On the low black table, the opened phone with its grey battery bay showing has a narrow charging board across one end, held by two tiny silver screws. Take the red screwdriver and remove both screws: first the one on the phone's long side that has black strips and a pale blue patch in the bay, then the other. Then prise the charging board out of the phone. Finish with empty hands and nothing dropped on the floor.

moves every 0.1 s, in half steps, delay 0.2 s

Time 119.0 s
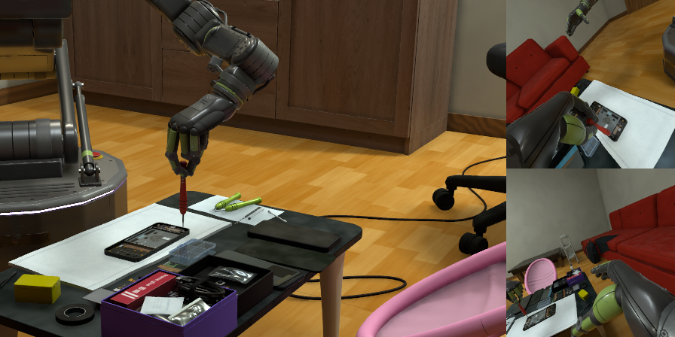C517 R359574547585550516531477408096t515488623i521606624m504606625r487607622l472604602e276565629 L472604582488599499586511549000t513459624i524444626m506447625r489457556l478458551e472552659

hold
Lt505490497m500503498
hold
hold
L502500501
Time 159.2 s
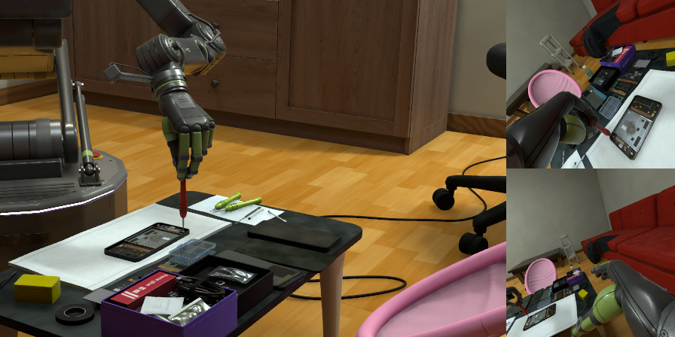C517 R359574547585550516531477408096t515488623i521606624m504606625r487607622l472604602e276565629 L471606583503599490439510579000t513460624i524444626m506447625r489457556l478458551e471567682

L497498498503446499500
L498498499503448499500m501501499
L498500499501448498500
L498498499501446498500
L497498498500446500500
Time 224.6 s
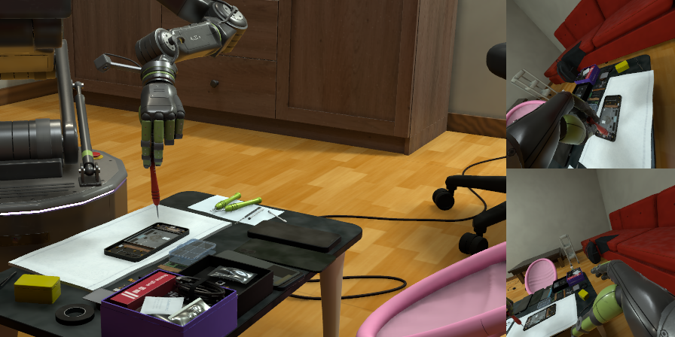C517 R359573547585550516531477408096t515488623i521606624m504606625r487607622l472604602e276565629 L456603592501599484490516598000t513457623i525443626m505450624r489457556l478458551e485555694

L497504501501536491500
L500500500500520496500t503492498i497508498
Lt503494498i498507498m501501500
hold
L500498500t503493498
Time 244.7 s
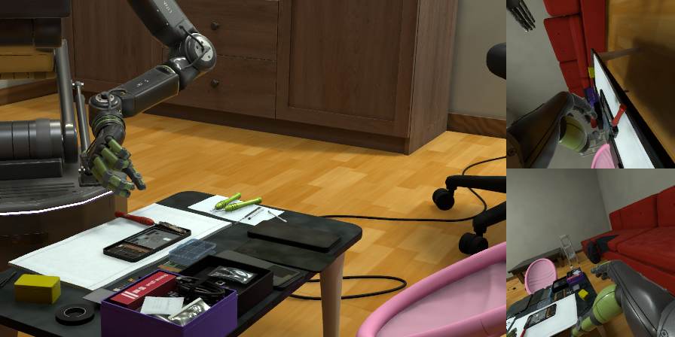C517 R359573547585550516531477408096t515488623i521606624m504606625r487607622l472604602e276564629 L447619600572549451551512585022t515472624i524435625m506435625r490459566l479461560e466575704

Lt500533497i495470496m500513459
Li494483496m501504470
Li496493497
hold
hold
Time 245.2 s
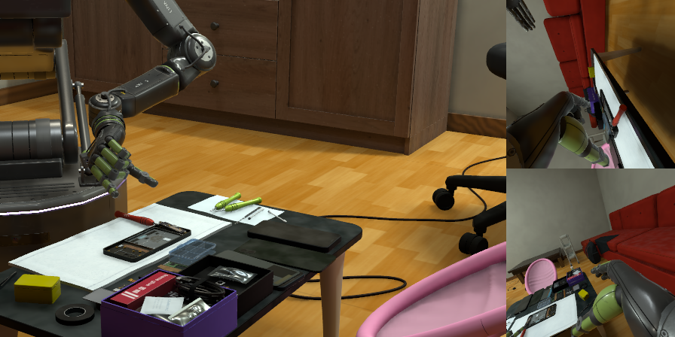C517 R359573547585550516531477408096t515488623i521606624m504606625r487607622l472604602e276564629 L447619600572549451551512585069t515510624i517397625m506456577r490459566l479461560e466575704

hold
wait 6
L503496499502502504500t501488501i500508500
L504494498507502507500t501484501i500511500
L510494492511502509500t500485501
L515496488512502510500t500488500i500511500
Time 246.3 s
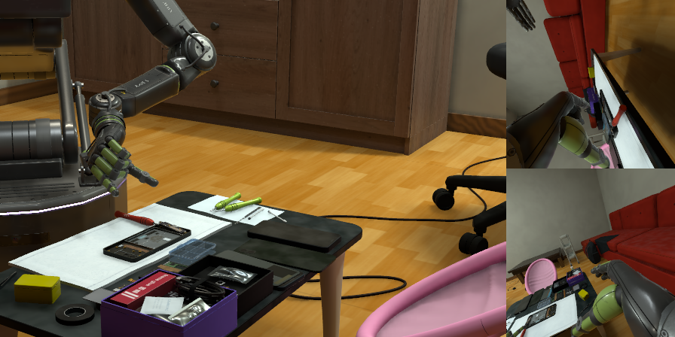C517 R359573547585550516531477408096t515488623i521606624m504606625r487607622l472604602e276564629 L447619600571550451551512585068t515510624i515399625m506457575r490459566l479461560e467574704

L518496486512502510500t500487500i500513500
L521498482512502510500t500487500i500513500
L521502482511502509500t500489500i500511500
L521502482510502506500t500491500i500510500
L520504484510502506500t500492500i500505500
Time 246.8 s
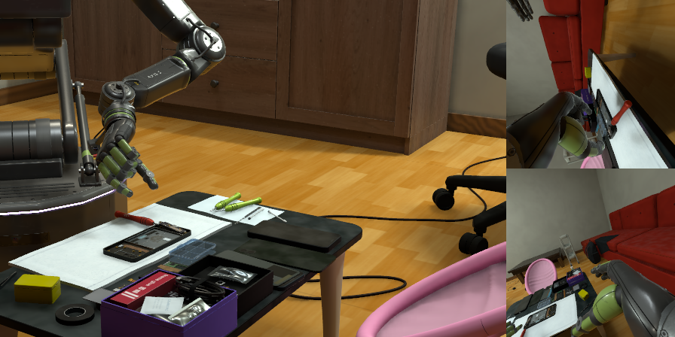C517 R359573547585550516531477408096t515488623i521606624m504606625r487607622l472604602e276564629 L451618596565562456552507585034t515487624i515420625m506457575r490459566l479461560e472570700

L521504482509502508500t500498500i500505500
L521504482511500509500t500497500
L518504483511502509500i500504499m500500499l500500499
L520506484511502509500t500495499i500506499m500500497r500500498l500500497
L520508484511502509500t500498500i500503500m500500499r501500500l501500500
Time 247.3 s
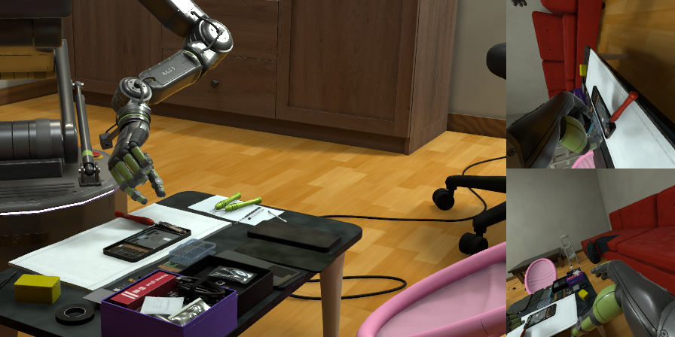C517 R359573547585550516531477408096t515488623i521606624m504606625r487607622l472604602e276564629 L456620592560570461552503585020t515478625i516430626m506457575r490459566l479461560e476565694

L518510486511502509500t499500500i500498501m500500501r500500501l501500501
L515510488512502510500t500501500
L510508492511502509500t500501500i499498500
L505504496507500507500
hold
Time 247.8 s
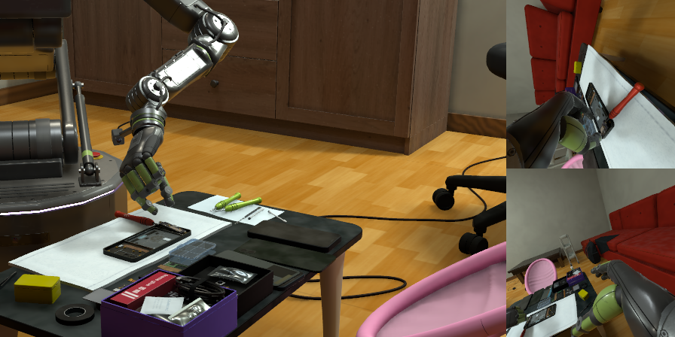C517 R359574547585550516531477408096t515488623i521606624m504606625r487607622l472604602e276564629 L461623588552579468554498584017t515475624i516431626m506457574r490460566l479461559e479560688

hold
hold
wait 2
L500508500
L503516499
L503520499500502500500
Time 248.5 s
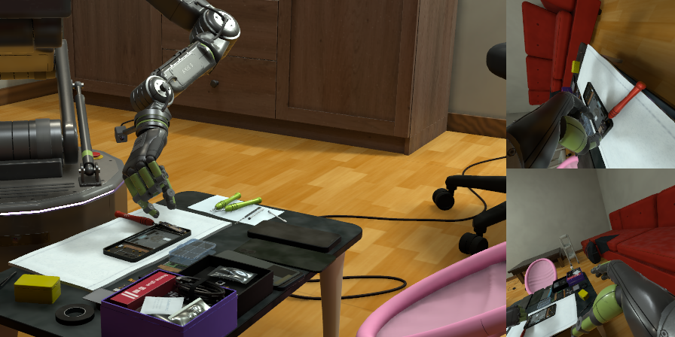C517 R359574547585550516531477408096t515488623i521606624m504606625r487607622l472604602e276564629 L461624587550582471554497584017t515476624i515431625m506457574r490459566l479461560e480559686

L502520501
L500516500
L500512500
L500508500
L500504500
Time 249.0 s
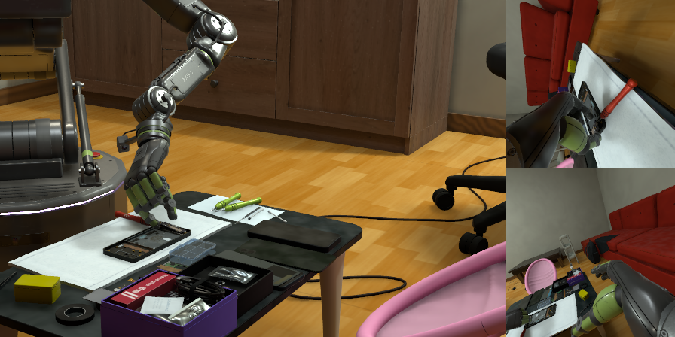C517 R359574547585550516531477408096t515488623i521606624m504606625r487607622l472604602e276564629 L462629587550582471555497584017t515476624i515431625m506457574r490459566l479461560e478561686

hold
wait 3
Lt500495500i500505500
hold
Lt500495500i500505500
Lt500496500i500500499
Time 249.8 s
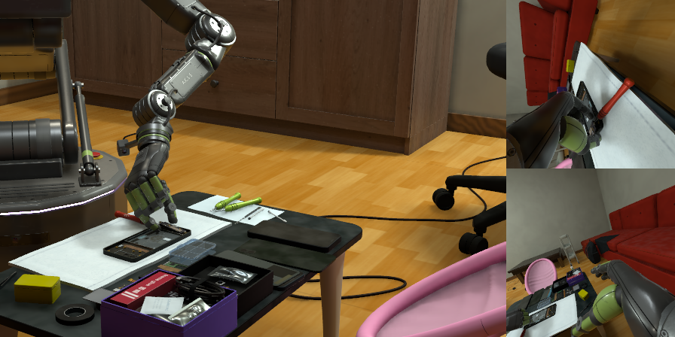C517 R359574547585550516531477408096t515488623i521606624m504606625r487607622l472604602e276564629 L462631587550582471555497584016t515475624i515431625m506457574r490459566l479461560e478562686

Lt500496500i500499500
Lt500499500i500498500
Lt500498499i500505499m500500499r500500499l500500499
Lt501497499i501507499m500500497r500500497l500500497
hold
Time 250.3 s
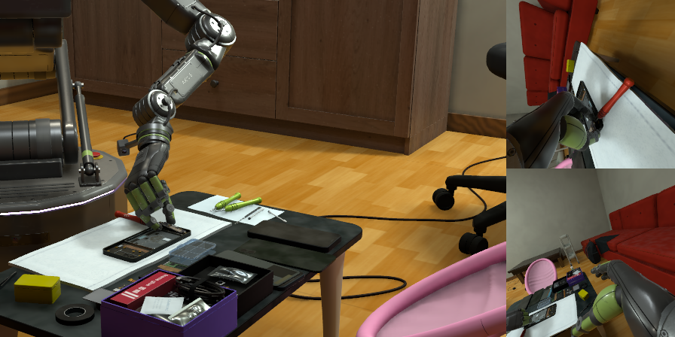C517 R359574547585550516531477408096t515488623i521606624m504606625r487607622l472604602e276564629 L462631587550582471555497584009t515469624i515434625m506457574r490459566l479461560e478562686

Lt500497499m500500497r500500497
Li500502500m500500497r500500497l500500498
Lm500500497l500499498
Lr500499498
Li500503499
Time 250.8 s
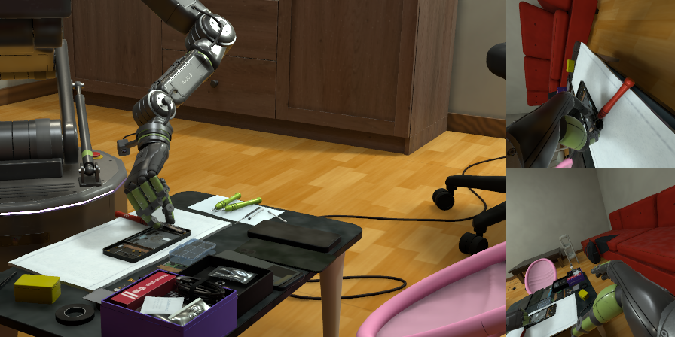C517 R359574547585550516531477408096t515488623i521606624m504606625r487607622l472604602e276564629 L462631587550582471555497584006t515468624i516438625m506457570r490460562l479461557e478562686

hold
L499498502
L499494502
L500490500
L501486498
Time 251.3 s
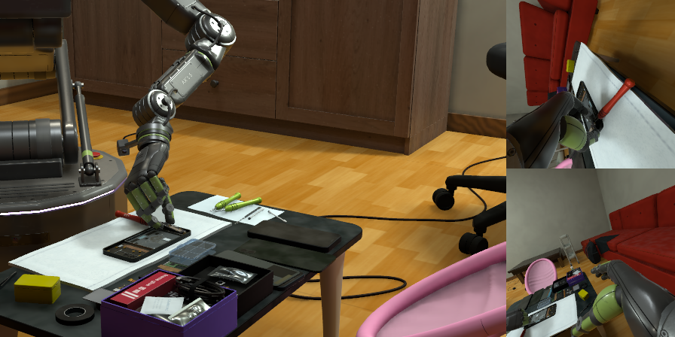C517 R359574547585550516531477408096t515488623i521606624m504606625r487607622l472604602e276564629 L462631587550582471555497584006t515468624i515439625m506457569r490459561l478460555e478562686

L500484500
L499484502t501497500
L502486501
hold
Lt500496499i500503499
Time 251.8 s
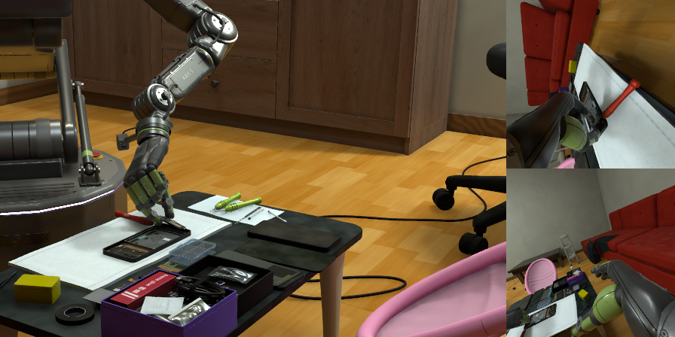C517 R359574547585550516531477408096t515488623i521606624m504606625r487607622l472604602e276564629 L461628587549582471555497584006t515468624i516439625m506457569r490459561l478460555e479560686

hold
Li500502500m500499499r500500499
Lt499499501i500500501m500500506r500501506l501501505
Li500500501
Lt500499501i500502501
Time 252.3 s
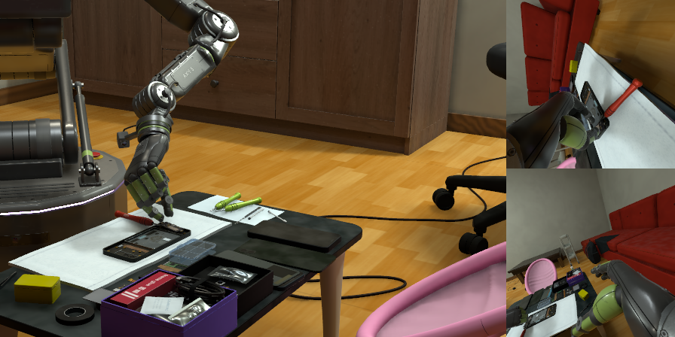C517 R359574547585550516531477408096t515488623i521606624m504606625r487607622l472604602e276564629 L462627587550582471555497584001t516465623i516442624m506456568r490459560l478460555e479560686

Lt500496500r500500501l500500501
Lt500495500i500504500
Li501505500
L497496501t500507500i500497500
L491490506497502498500t500512500i499489500
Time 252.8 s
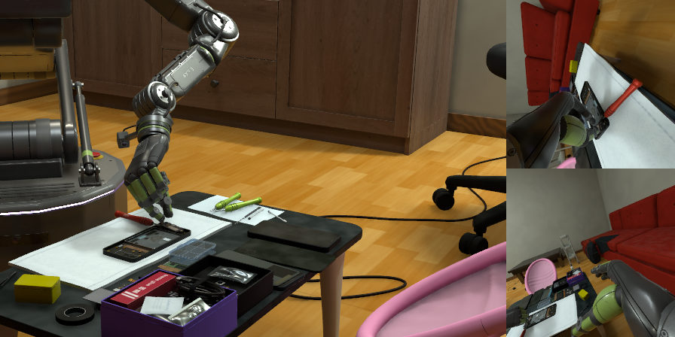C517 R359574547585550516531477408096t515488623i521606624m504606625r487607622l472604602e276564629 L462627587550582471555497584000t515462624i516444626m506457574r490460566l479461560e479560686

L483484513494504494500
L472484522493506493500
L460486529493506493500e501506524
L455492533493506493500
L455496533494506494500
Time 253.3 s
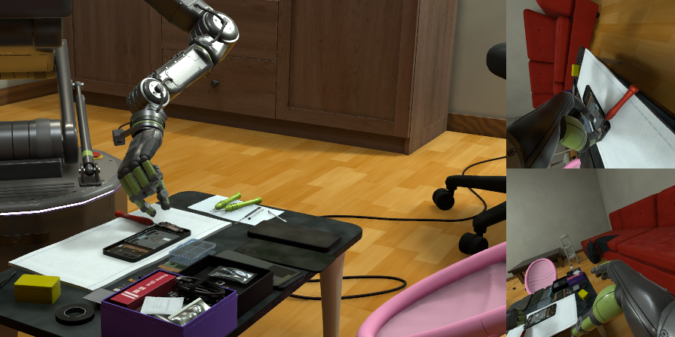C517 R359574547585550516531477408096t515488623i521606624m504606625r487607622l472604602e276564629 L458624590551579466557498582011t515471624i515435626m506457574r490460566l479461560e479561689

L455500533494506494500
L458504530493506493500
L469510523493506493500
L479512515493506496500
L490506508497504498500
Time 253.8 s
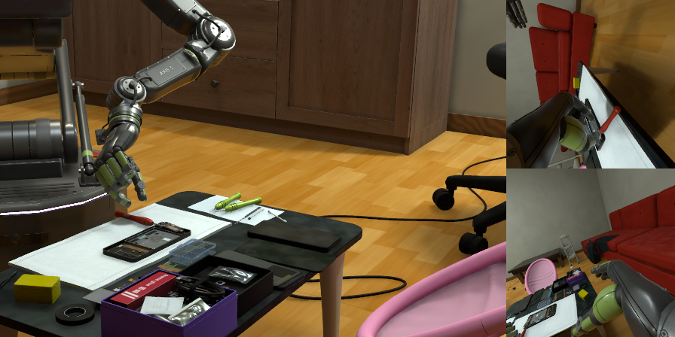C517 R359573547585550516531477408096t515488623i521606624m504606625r487607622l472604602e276565629 L446623598554573458562499579012t515472624i515434626m506457574r490460566l479461560e477565696

hold
L500500500
hold
L500500500
L503504499
L503510499
L501516498
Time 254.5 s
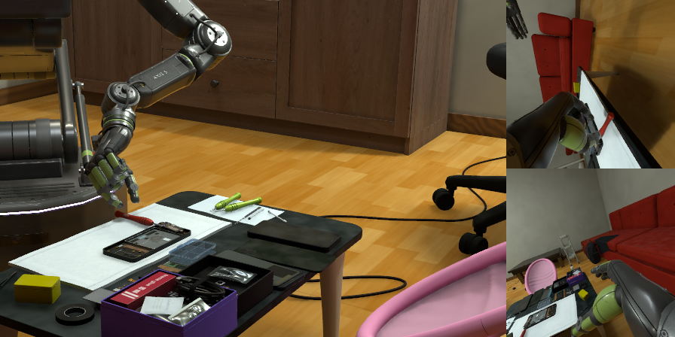C517 R359573547585550516531477408096t515488623i521606624m504606625r487607622l472604602e276565629 L443625600554571455564500577012t515472624i515434626m506457574r490460566l479461560e475567698

L501518498
L503520499
L503520499
L501514498
L501508498
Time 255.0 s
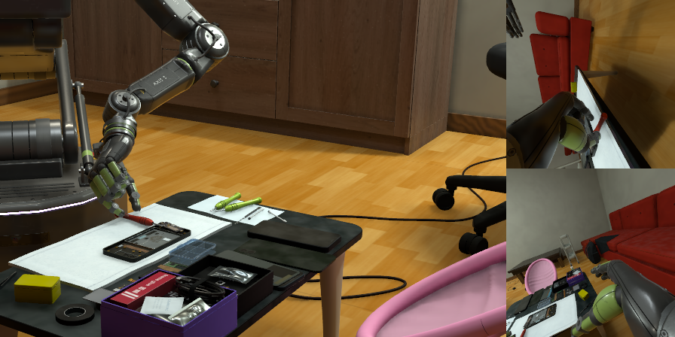C517 R359573547585550516531477408096t515488623i521606624m504606625r487607622l472604602e276565629 L444630600554571455564500577012t515472624i515434626m506457574r490460566l479461560e473569698

hold
hold
hold
Lt500495500i500506500
hold
Lt500495500i500506500
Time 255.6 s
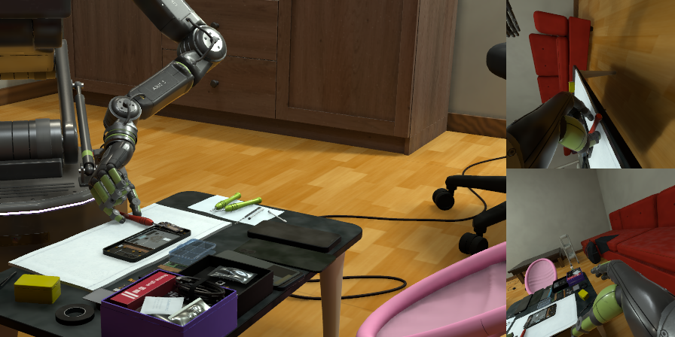C517 R359573547585550516531477408096t515488623i521606624m504606625r487607622l472604602e276565629 L444632600554571455564500577012t515472624i515434626m506457574r490460566l479461560e472570698

Lt500496500i501506500
Lt500496500i501506500
Lt500496500i501506500
Lt500498500i501506500
Lt500495499i501507498m500500499r500500499l500500499
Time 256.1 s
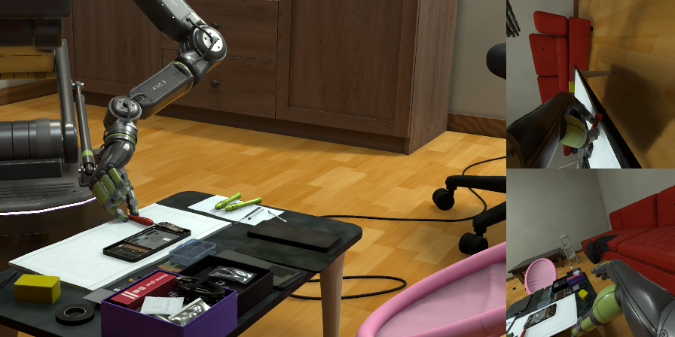C517 R359573547585550516531477408096t515488623i521606624m504606625r487607622l472604602e276565629 L444632600554571455564500577002t515466624i516442626m506457574r490460566l479461560e472570698

Lt500492498i501510497m500500497r500500497l500500497
Lt501491498i501509497
Lt501491498i501506498m500500497r500500497
Li501506498m500500497r500499497l501499498
Lm500500497
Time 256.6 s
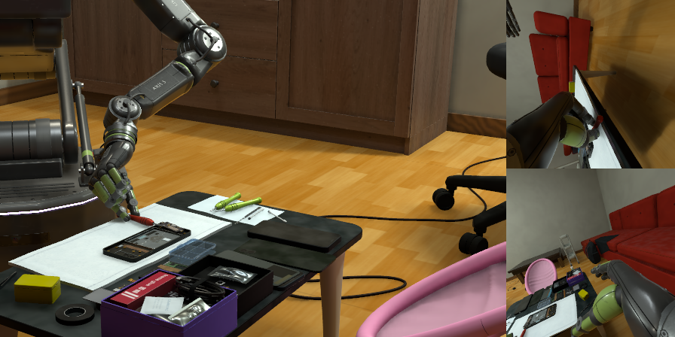C517 R359573547585550516531477408096t515488623i521606624m504606625r487607622l472604602e276565629 L444632600554571455564500577000t514467625i516448626m506457572r490460563l479461557e472570698

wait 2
L500496500
L500494500
L499488497
L498482496
L498476496
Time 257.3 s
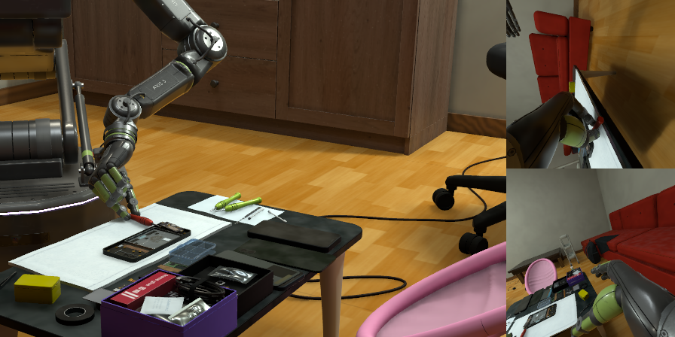C517 R359573547585550516531477408096t515488623i521606624m504606625r487607622l472604602e276565629 L444632600554571455564500577000t514468626i517448626m506457568r490459561l479460555e473570698

L498474496
L498476496
L499482497
L498488499
L498494499
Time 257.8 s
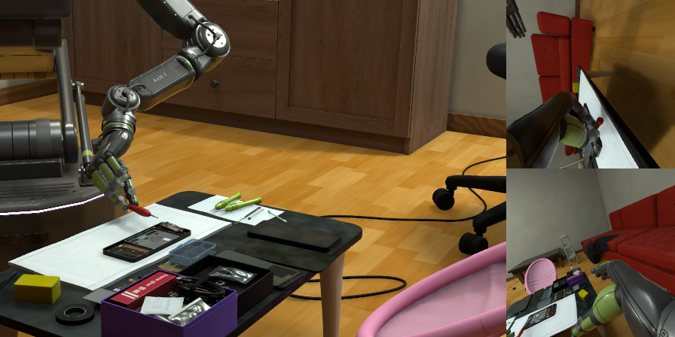C517 R359573547585550516531477408096t515488623i521606624m504606625r487607622l472604602e276565629 L443626599554571455564500577000t514468626i517449625m506457568r490459561l479460555e474568697

hold
hold
L493494481500498500500
L487490461500496500500
L485490445500494500500
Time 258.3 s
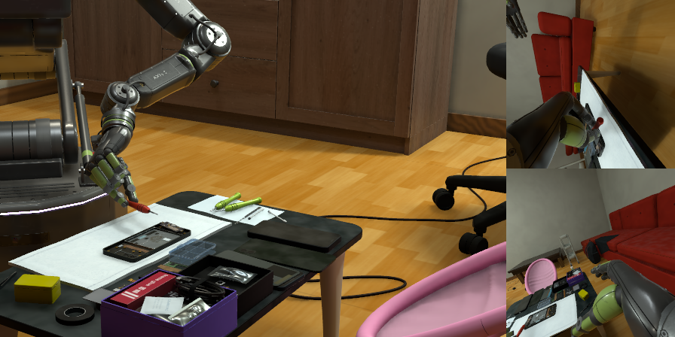C517 R359573547585550516531477408096t515488623i521606624m504606625r487607622l472604602e276565629 L443625598554571455564500577000t514468626i517449625m506457568r490459561l479460555e475567697

L485492434500494500500
L486492425500494500500
L486494425500494500500
L488496426500496500500e469500433
L490500425501496503500
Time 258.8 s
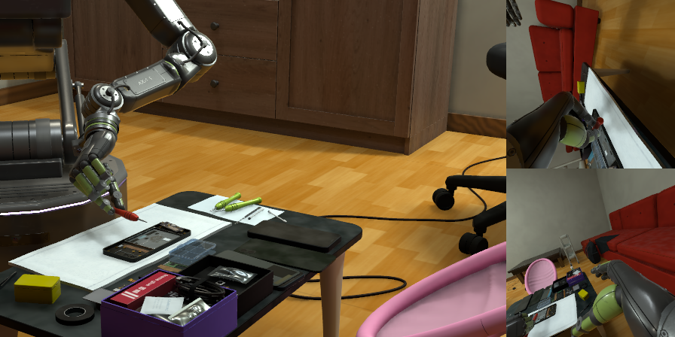C517 R359574547585550516531477408096t515488623i521606624m504606625r487607622l472604602e276565629 L439623580557571458559500581000t514468626i517449625m506457568r490459561l479460555e468571683

L493502425499494502500
L490506425500496500500t501488497i501506498m500500499l500500499
L492510426500496500500t501487497i501507498r500499499
L493516432499494502500m500499498r500499498
L493522451499494502500l500500499
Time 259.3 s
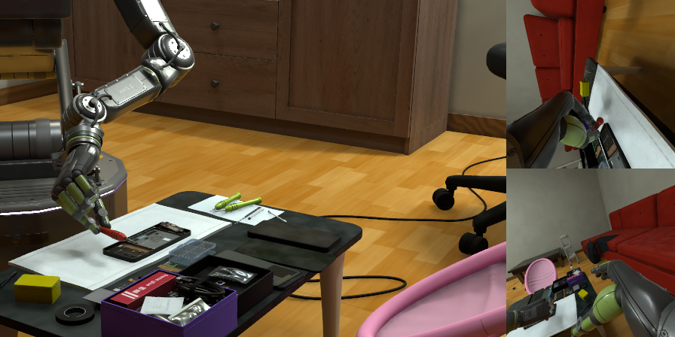C517 R359574547585550516531477408096t515488623i521606624m504606625r487607622l472604602e276565629 L437624560558572462555499583000t514468626i517449625m506456568r490459561l479460555e456571665

L496524472500494500500t502489497
L500518488
L501512498
L500508500t502491498i501508498
L500506500i501507498m500500501
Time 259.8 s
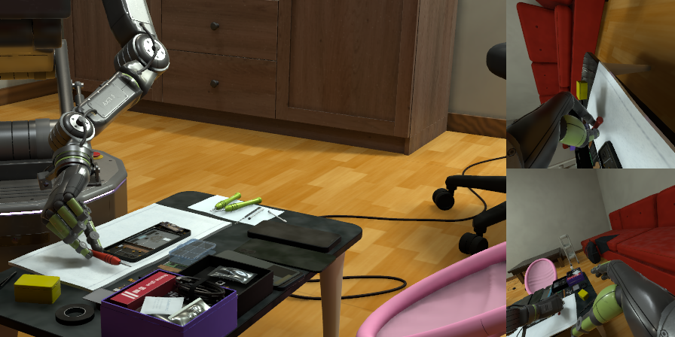C517 R359574547585550516531477408096t515488623i521606624m504606625r487607622l472604602e276565629 L436630550560572465551499586000t514466625i516447626m506456566r490458559l479460554e444570654

Lr500500501l500500501
L501500503
hold
hold
hold
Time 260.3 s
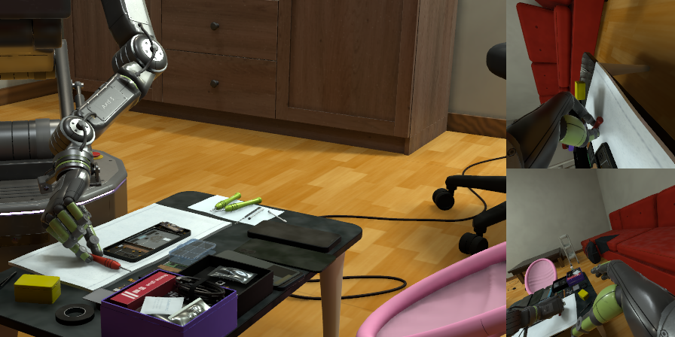C517 R359574547585550516531477408096t515488623i521606624m504606625r487607622l472604602e276565629 L436632550560572465551500586000t514467626i516447626m506456567r490458560l478460555e443570654

hold
hold
L502496501
hold
L499496502
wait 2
Lt501495499i501504499
Lt499500500i500499500
Lt500502500i500498500
Lt500504500i499496500
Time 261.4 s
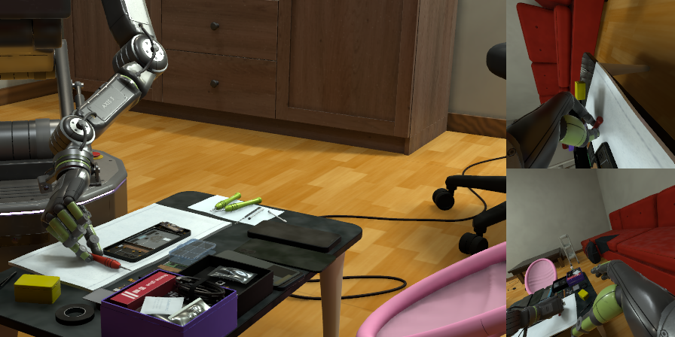C517 R359574547585550516531477408096t515488623i521606624m504606625r487607622l472604602e276565629 L435631550560572465551500586000t514467626i516447626m506456567r490458560l478460555e444570655

Lt501508499i498487500m500500502r500501501l500500501
Lt501509498i497479499m500501504r500500502l500500502
Lt501504499i499485499m500501505r500500502
Lt501498499i500495499m500500502r500500502l500500502
Lt500496500i500503500m500500502r500500502
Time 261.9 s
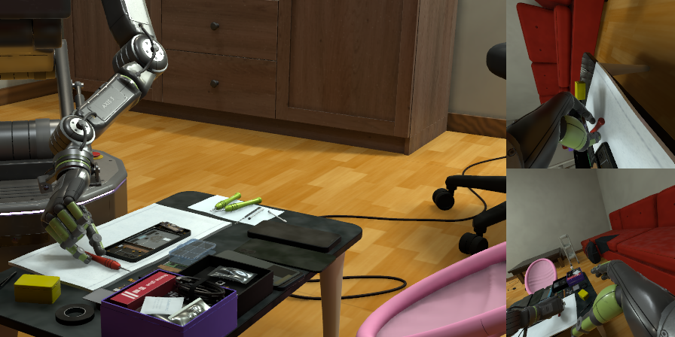C517 R359574547585550516531477408096t515488623i521606624m504606625r487607622l472604602e276565629 L435631550560572465551500586013t515474625i515438626m506456569r490459561l478460556e444570655

Li500504500m500500502l500500502
Lt500498500r500500502
Lt500499500
Ll501501501
Lr500501502
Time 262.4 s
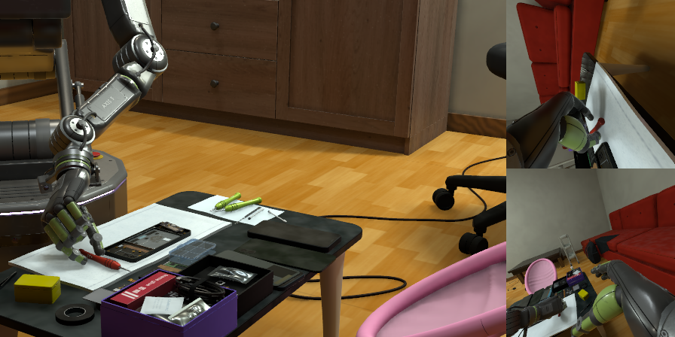C517 R359574547585550516531477408096t515488623i521606624m504606625r487607622l472604602e276565629 L435631550560572465551500586012t515472624i515434625m507457574r490459565l478460559e444570655

Lr500501501
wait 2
L501482503499502502500
L502464508501506503500
L516460524505514503500
L531466541507520504500
L541476552507520504500
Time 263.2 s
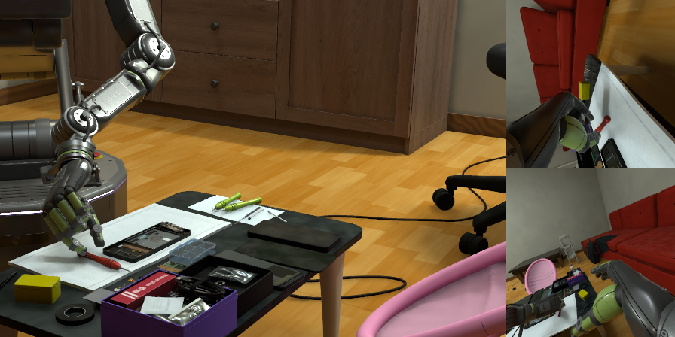C517 R359574547585550516531477408096t515488623i521606624m504606625r487607622l472604602e276565629 L436626551557573463555500584012t515472624i515434625m507457574r490460566l479461559e447569656

L543484555505516503500e579470543
L545490557505514503500e571468545
L545494557505514503500e564468545
L545498557505514503500
L546500555504514505500
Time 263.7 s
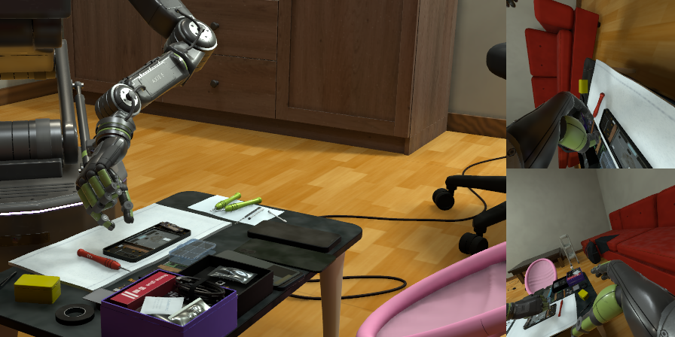C517 R359574547585550516531477408096t515488623i521606624m504606625r487607622l472604602e276565629 L447621565549576458568497574012t515472624i515434625m507457574r490460566l479461559e468563667

L544500554504514505500
L544504554505514503500
L543508555505516503500
L539512551505518503500
L529512537505516503500
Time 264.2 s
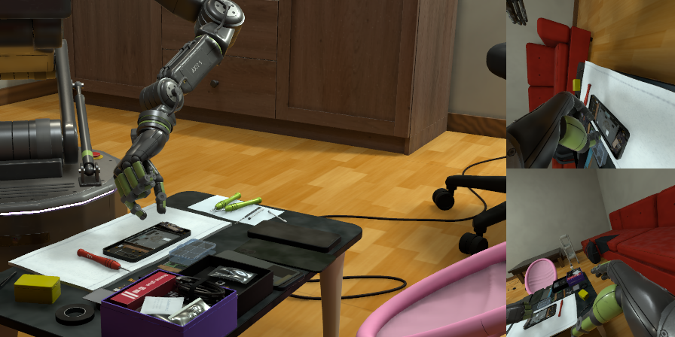C517 R359574547585550516531477408096t515488623i521606624m504606625r487607622l472604602e276565629 L457622579541579455576497565012t515472624i515434625m507457574r490460566l479461559e483552679

L521510523505512503500
L510506511
L505500503
hold
hold
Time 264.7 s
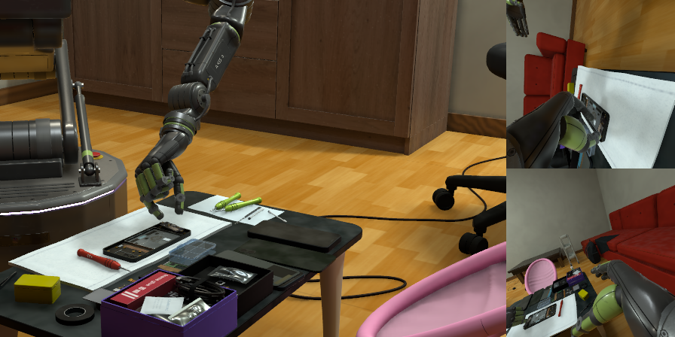C517 R359574547585550516531477408096t515488623i521606624m504606625r487607622l472604602e276565629 L464625588534582453584497555012t515472624i515434625m507457574r490460566l479461559e489541680

hold
hold
L497498501
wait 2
L498498499
hold
L500498500
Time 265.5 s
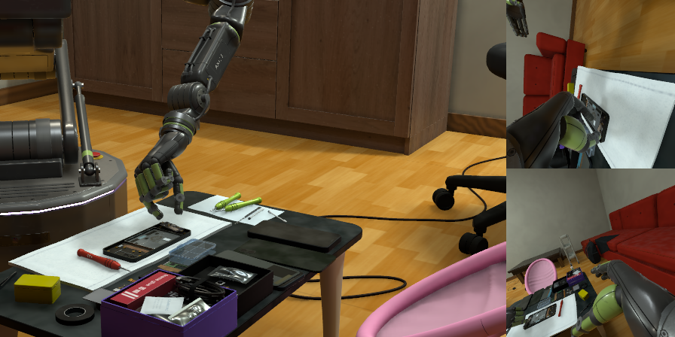C517 R359574547585550516531477408096t515488623i521606624m504606625r487607622l472604602e276565629 L464625587534582453584497555012t515472624i515434625m507457574r490460566l479461559e489541680

L502504501
L502512501
L500516500
L500516500
L499512502
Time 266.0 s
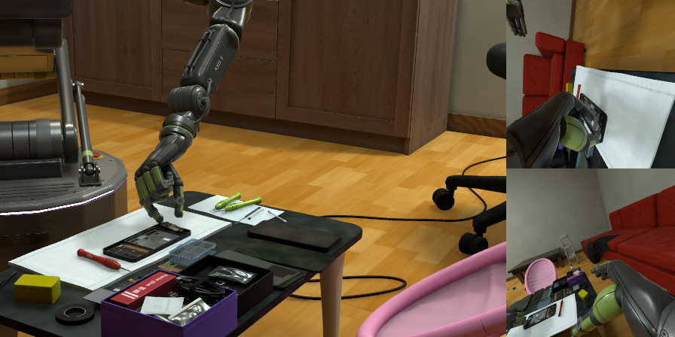C517 R359574547585550516531477408096t515488623i521606624m504606625r487607622l472604602e276565629 L464627587534582453584497555012t515472624i515434625m507457574r490460566l479461559e489542679

L501508503
L503502502
L504500505
L504498505
L504500505
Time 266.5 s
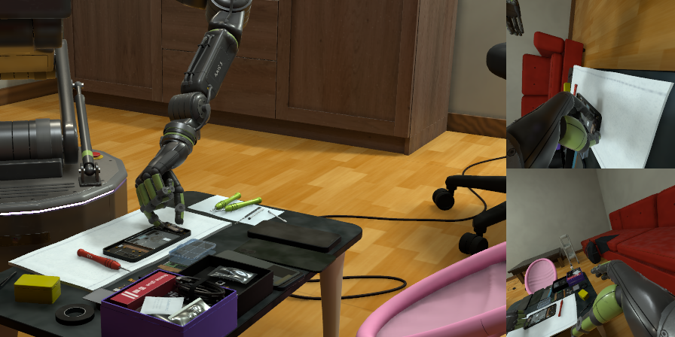C517 R359574547585550516531477408096t515488623i521606624m504606625r487607622l472604602e276565629 L464630588534582453584497555012t515472624i515434625m507457574r490460566l479461559e488543678

L506500506
L506500506i500501500
L503500507i500502500
hold
L502500504
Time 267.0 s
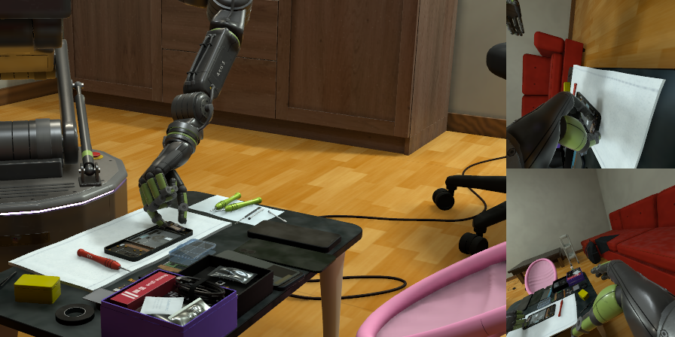C517 R359574547585550516531477408096t515488623i521606624m504606625r487607622l472604602e276565629 L465630589534582453584497555013t515472624i515433626m507457574r490460566l479461559e488542679

Li501502499
hold
Li501502499
hold
Li500502500
